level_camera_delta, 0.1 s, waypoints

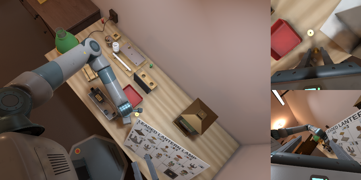R 54 834 -35, -34 -4 94, 47 86 21, 128. L -28 1118 215, 0 100 0, 21 0 -98, 43. Base. Camera 1927, 3 94 35, 100 -3 0

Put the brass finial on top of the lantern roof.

R500500500500500500500 L500505500500500500500 B500500500
